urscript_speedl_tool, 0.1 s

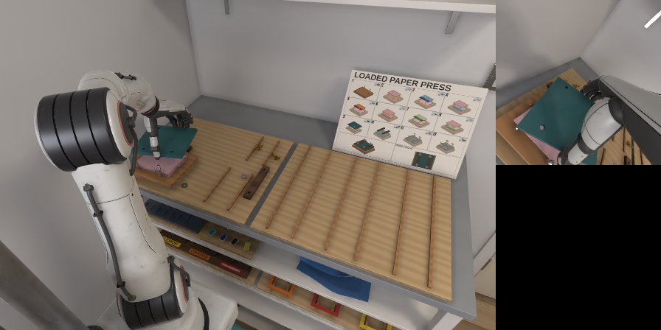R -311 612 854, 1 100 1, 21 -2 98, 136, tips 21 -19 172, 30 156 172, 6 157 173, -17 157 169, -40 150 144. Base. Camera 742, -3 66 75, 100 5 0

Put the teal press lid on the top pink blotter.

speedl(in_tool([0.070, -0.092, 0.026, -0.02, -0.01, 0.83]), a=5)
rq_move(0)
set_thumb([0.000, 0.000, 0.000])
set_index([0.000, 0.000, 0.000])
set_middle([0.000, 0.000, 0.000])
set_ring([0.000, 0.000, 0.000])
set_little([0.000, 0.000, 0.000])
set_base([0.000, 0.000, 0.00])
